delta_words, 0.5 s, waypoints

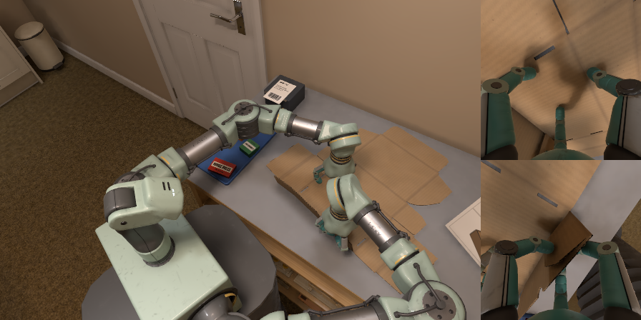R 150 939 416, 0 100 1, -80 1 -59, 14, tips 0 -20 132, 11 6 132, -11 6 132. L 179 961 599, -1 100 0, 80 1 60, 90, tips 0 54 146, 46 -25 146, -46 -28 145. Base. Camera 978, -11 79 60, 99 14 0

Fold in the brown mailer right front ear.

R right 2 up 4 tipright 1 close 2t500502500i499499501m500500500 L left 4 down 20 tipnear 1 tipleft 1 close 3t500498500i498500501m502503501 B500500500
